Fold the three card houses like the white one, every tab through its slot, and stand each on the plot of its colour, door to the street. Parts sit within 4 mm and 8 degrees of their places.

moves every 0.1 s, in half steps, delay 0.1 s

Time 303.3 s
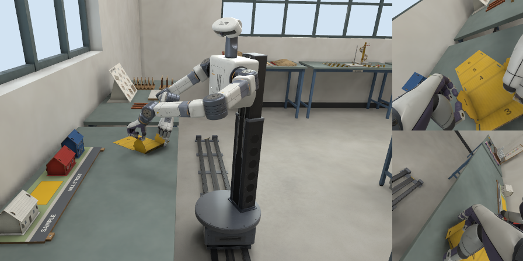C521 R456657631480596518496517402060t515494624i516595627m506543575r490541566l479539560e446621724 L423649610495600503580506440005t517468606i518439608m507457574r490460566l478461560e516588560

R475494494
R476492492t500502500i499506498 Lt502494498
R476494494m500500499r500500499l500500499
R481496494i499505499m500500498
Rr500500498
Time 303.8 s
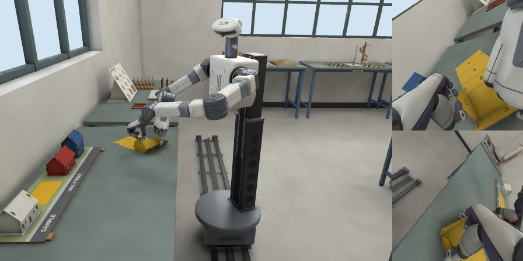C521 R451655630480596517496517402059t515496624i515596626m506543574r490541566l479539560e445619724 L423649610495600503580506440005t517468606i518439608m507457574r490460566l478461560e516588560

Rt500501500i500502499l500500499
hold
Rt500502500i500499500
hold
Ri500499500
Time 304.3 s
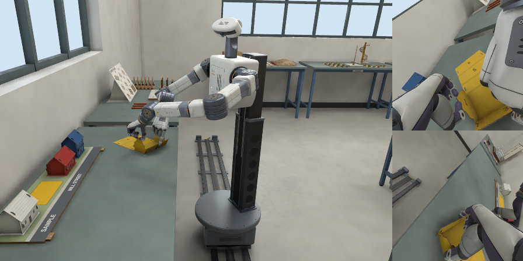C521 R450655629480596517496517402058t515498624i515599625m506543573r490540564l479539558e445619724 L423649610495600503580506440005t517468606i518439608m507457574r490460566l478461560e516588560

Rt500501500
Ri500499500
Ri500499500
Rt500501500 Lt502493498
R493504498i500499500
R490506497
Rr500500501
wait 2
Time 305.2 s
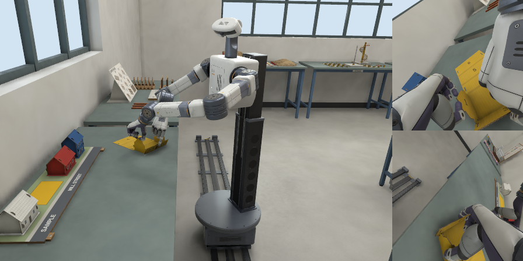C521 R449655629480596517496517402056t516499624i516598625m506543573r490540565l479539558e445619724 L423649610495600503580506440005t517468606i518439608m507457574r490460566l478461560e516588560

L503528501
L504528501
R491502503
R485502505 L502528499
R484502508
R484504508
